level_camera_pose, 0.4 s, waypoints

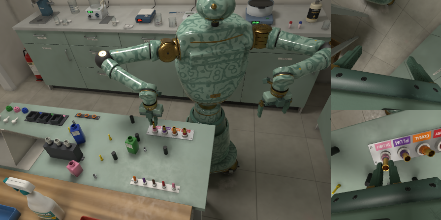R -144 876 821, -1 100 0, 97 1 -23, 15. L 428 819 785, 0 100 0, 99 0 12, 110. Base. Camera 952, -7 69 72, 100 9 0
R464719455499600500597501477015 L607705446500600500599500512110 B500500500

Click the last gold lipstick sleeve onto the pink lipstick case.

R464721456499600500597501477007
